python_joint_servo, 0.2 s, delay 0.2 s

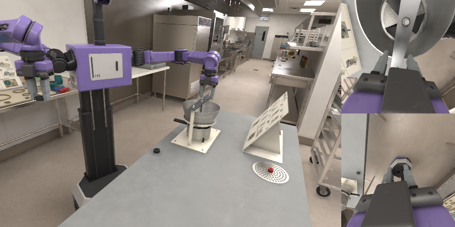R joints 157 64 34 101 77 114 -157, 465 -390 329, 0 0 -100, -61 -80 0, 31. L joints 101 60 83 79 57 114 92, 563 404 229, 0 0 -100, -93 -37 0, 52. Torso joints 791. Base. Camera 1251 -482 567, -69 61 -38, 65 76 6
right.servo_j([2.734, 1.122, 0.592, 1.755, 1.343, 1.990, -2.732])
right.gripper.move(0.031)
left.servo_j([1.758, 1.051, 1.454, 1.380, 0.993, 1.997, 1.613])
left.gripper.move(0.052)
torso.move(0.791)
base.move(0.000, 0.000, 0.000)

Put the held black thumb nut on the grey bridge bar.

right.servo_j([2.734, 1.123, 0.591, 1.754, 1.343, 1.990, -2.734])
right.gripper.move(0.020)
left.servo_j([1.837, 1.002, 1.448, 1.384, 0.979, 2.093, 1.615])
left.gripper.move(0.058)
base.move(0.000, 0.000, 0.001)
